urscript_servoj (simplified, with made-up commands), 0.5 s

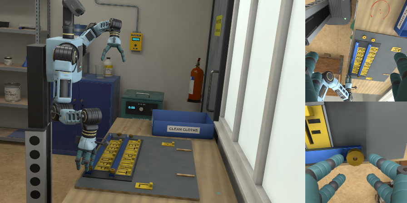R joints -3 8 59 102 2 -109 46, 212 -549 57, -9 -1 -100, -24 -97 3, 36, tips 18 -26 131, 19 26 131, -19 25 131, -19 -26 131. L joints 149 66 -114 132 -44 80 64, 301 140 444, -1 -34 -94, 100 0 -1, 112, tips 19 66 131, 19 -66 131, -19 -66 131, -19 66 131. Torso joints 846. Base. Camera 330 -1801 652, 12 97 -23, 99 -10 7
right: servoj([-0.0595, 0.1336, 1.0225, 1.7858, 0.0419, -1.9106, 0.7984])
right: rq_move(172)
right: set_thumb([0.018, -0.026, 0.131])
right: set_index([0.019, 0.026, 0.131])
right: set_middle([-0.019, 0.025, 0.131])
right: set_ring([-0.019, -0.026, 0.131])
left: servoj([2.6006, 1.1462, -1.9938, 2.3114, -0.7640, 1.3903, 1.1120])
left: rq_move(0)
left: set_thumb([0.019, 0.066, 0.131])
left: set_index([0.019, -0.066, 0.131])
left: set_middle([-0.019, -0.066, 0.131])
left: set_ring([-0.019, 0.066, 0.131])
set_torso([0.846])
set_base([0.000, 0.000, 0.0000])

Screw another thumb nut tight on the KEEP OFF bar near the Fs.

right: servoj([-0.3655, 0.3426, 0.8531, 1.7903, 0.4247, -1.7292, -0.1636])
right: rq_move(171)
right: set_ring([-0.019, -0.025, 0.130])
left: servoj([2.6000, 1.1445, -1.9940, 2.3094, -0.7642, 1.3906, 1.1116])
set_base([0.000, 0.000, 0.0001])
